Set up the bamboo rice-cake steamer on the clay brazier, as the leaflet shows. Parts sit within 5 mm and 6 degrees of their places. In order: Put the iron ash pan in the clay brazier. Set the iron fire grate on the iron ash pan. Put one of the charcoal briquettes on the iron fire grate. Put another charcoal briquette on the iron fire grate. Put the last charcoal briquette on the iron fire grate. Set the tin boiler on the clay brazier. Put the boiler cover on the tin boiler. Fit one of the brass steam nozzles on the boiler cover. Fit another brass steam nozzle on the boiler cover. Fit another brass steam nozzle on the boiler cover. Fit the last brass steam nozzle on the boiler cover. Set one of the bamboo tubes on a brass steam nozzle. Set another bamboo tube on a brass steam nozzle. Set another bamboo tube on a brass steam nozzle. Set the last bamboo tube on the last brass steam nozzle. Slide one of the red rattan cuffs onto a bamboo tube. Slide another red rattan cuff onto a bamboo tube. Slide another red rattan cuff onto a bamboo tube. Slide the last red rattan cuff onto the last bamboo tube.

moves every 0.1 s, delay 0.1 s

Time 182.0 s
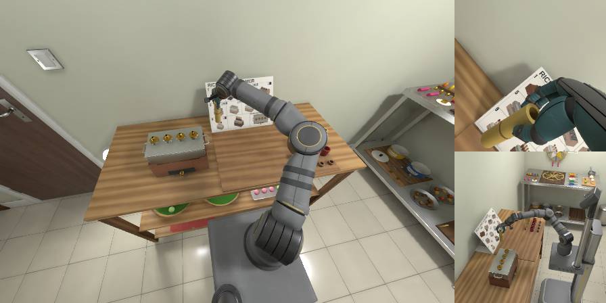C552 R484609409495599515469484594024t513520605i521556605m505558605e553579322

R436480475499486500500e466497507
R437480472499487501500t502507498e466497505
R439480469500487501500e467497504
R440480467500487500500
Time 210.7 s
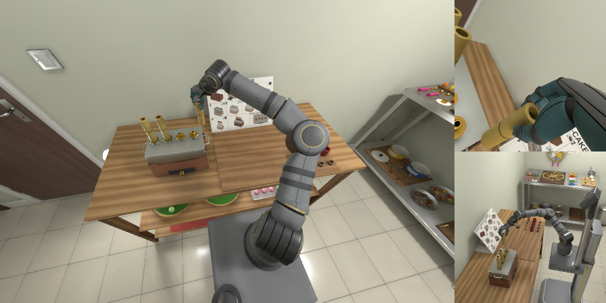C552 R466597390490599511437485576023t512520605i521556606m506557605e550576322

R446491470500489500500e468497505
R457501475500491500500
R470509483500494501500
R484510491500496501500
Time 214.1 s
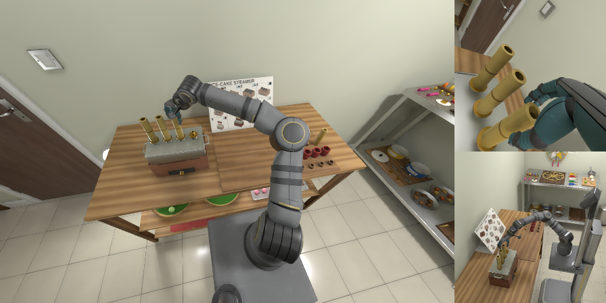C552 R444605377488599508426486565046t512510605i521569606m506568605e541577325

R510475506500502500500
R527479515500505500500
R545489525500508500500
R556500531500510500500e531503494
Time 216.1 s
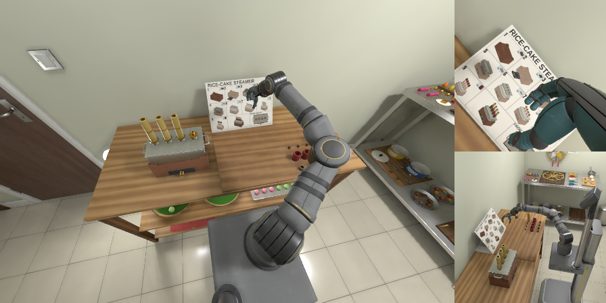C552 R533615420495599514472485595046t512510605i520569606m506568605e570588317

R571516508501513499500
R572516505501513500500
R571516501501514500500e515509489
R571516497500514500500e515510489
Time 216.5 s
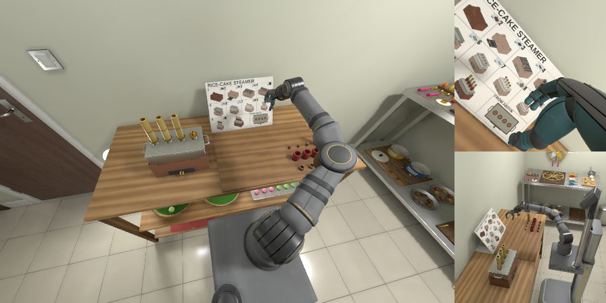C552 R556620423497599516486484598046t512510605i520569606m506568605e575591314

R570516493500514499500e516510486
R570515489500514499500
R570516485501513499500
R570516483501513500500
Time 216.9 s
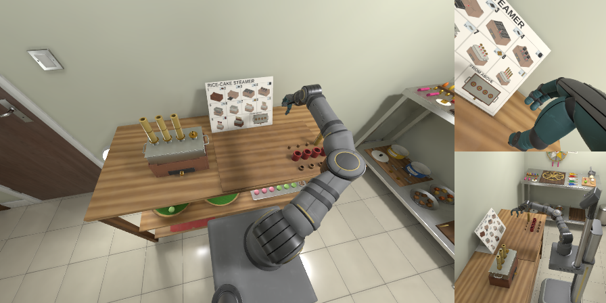C552 R579625420500599516502484599046t512510605i520569606m506568605e580594310

R569515481500513500500
R569515480500514500500e512509485
R568516480500514499500e511512488
R568516480500514499500
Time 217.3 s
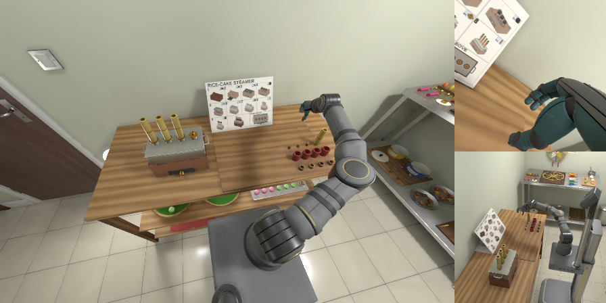C552 R602630414502599516516483597046t512510605i520569606m506568605e585596304

R567515480500513499500
R565516481500513500500
R557517483501511500500
R544519487501508500500
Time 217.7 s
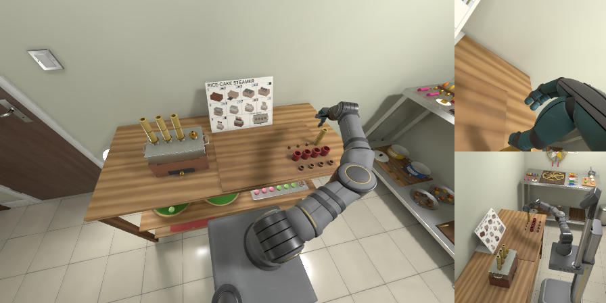C552 R624636407505599516531483594046t512510605i520569606m506568605e587600302

R528516491500505499500
R514511496500503499500
hold
hold
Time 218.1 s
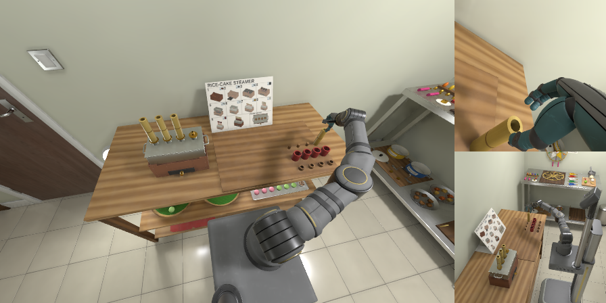C552 R634641404506598516536482592046t512510605i520569606m506568605e587603303

hold
hold
R500509500
R501519499
R501527499
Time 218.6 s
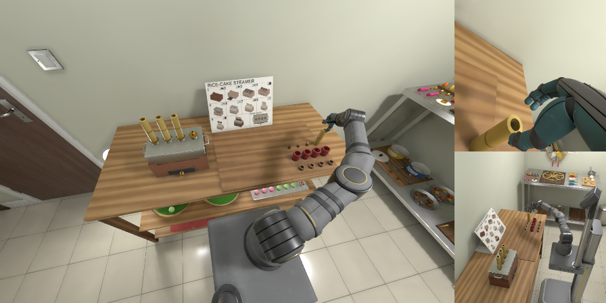C552 R634641404507598516536482591046t512510605i520569606m506568605e587604303

R500528500e503515500
R499520500
hold
hold
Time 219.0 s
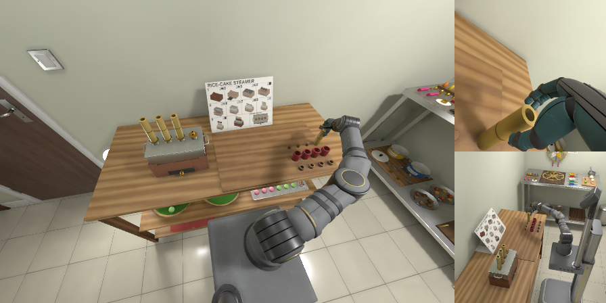C552 R634650404506598516536483591046t512510605i520569606m506568605e588608302

hold
hold
Rt501503500i500497500m500497500
Rt501505500i500495500m500495500
hold
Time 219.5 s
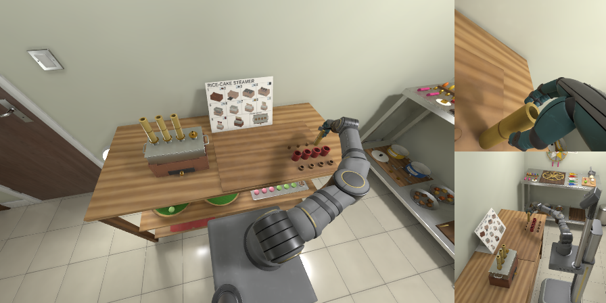C552 R634651404507598516536482591044t512511605i520568606m506567605e588608302

Rt500505500i500495500m500495500
Rt500504500i500494500m500495500
Rt500504500i500494500m500495500
Rt500505500i500494500m500495500
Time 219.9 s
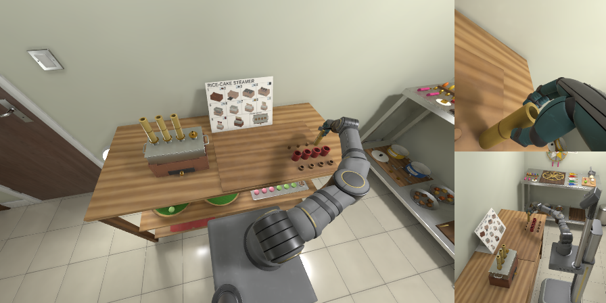C552 R634651404507598516536482591032t513516605i520561606m506561605e588608302

Rt500505500i500494500m500495500
Rt500505500i500494500m500495500
Rt500500499i500499499m500498500
Rt500505499i500497499
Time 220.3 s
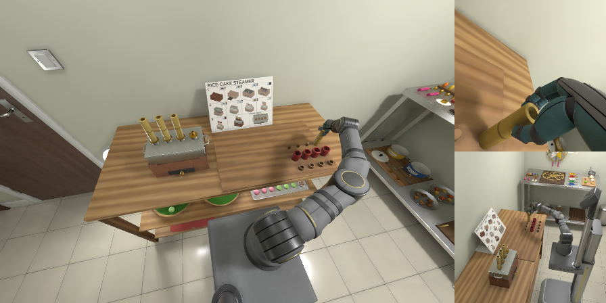C552 R634651404507598516536482591025t513519605i520556606m506556605e588608302

Rt500509498i500496499m500498499
R500498501
R500489501i499495499
R497479501t501508499m500497499
